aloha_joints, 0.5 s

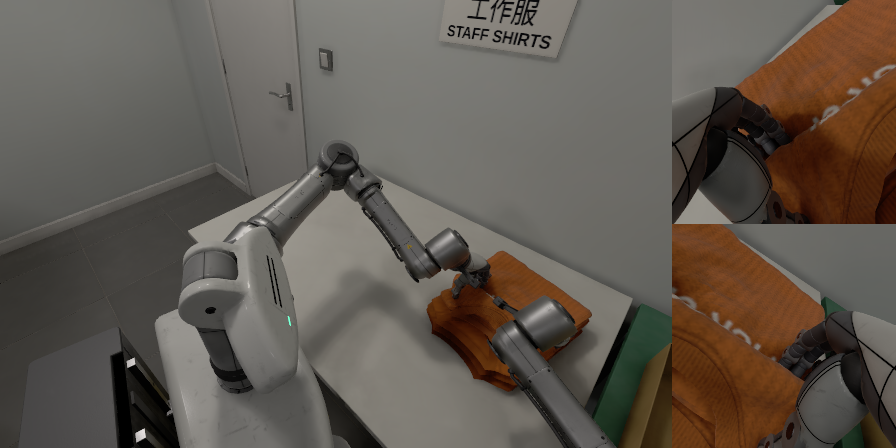R joints 62 50 -60 119 41 -87 77, 663 -140 78, 3 0 -100, 100 -1 3, 67, tips 12 8 135, 25 90 135, 7 92 135, -12 93 131. L joints 96 48 -100 116 49 -66 103, 665 59 76, 4 0 -100, -100 1 -4, 70, tips 12 -7 133, 25 -94 135, 6 -94 135, -11 -95 131. Torso joints 593. Base. Camera 52 -257 792, 40 67 -63, 85 -53 -2
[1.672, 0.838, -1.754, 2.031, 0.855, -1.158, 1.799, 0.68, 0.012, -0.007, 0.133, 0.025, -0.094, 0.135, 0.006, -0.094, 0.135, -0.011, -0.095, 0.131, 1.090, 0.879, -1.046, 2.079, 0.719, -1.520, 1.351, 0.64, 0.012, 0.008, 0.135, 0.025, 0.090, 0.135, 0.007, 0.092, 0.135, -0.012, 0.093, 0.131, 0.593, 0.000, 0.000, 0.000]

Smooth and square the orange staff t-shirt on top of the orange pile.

[1.664, 0.842, -1.755, 2.054, 0.841, -1.171, 1.816, 0.67, 0.012, -0.007, 0.133, 0.025, -0.094, 0.135, 0.006, -0.094, 0.136, -0.011, -0.095, 0.131, 1.081, 0.885, -1.045, 2.107, 0.714, -1.533, 1.364, 0.39, 0.013, 0.022, 0.133, 0.024, 0.077, 0.135, 0.007, 0.082, 0.135, -0.012, 0.076, 0.131, 0.592, 0.000, 0.000, 0.000]
